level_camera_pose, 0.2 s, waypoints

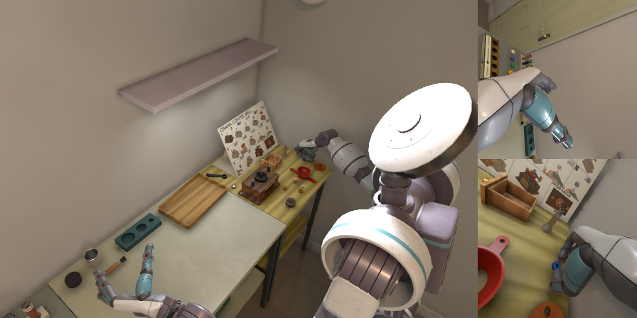R 446 1197 1499, 6 100 5, -65 0 76, 17, tips 24 32 134, 25 84 135, 9 54 92. L -266 750 476, -40 -11 91, 87 -36 34, 119, tips 21 14 152, 30 -130 154, 6 -130 154. Base. Camera 2001, 3 63 78, 100 -4 0
R611799625506600505435500576017t500500500i500500500m500500500 L434687369460489591587464534119t500500500i500500500m500500500 B500500500

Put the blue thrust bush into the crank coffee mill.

R611799625506600506435500576017t500501500i500500501m499500500
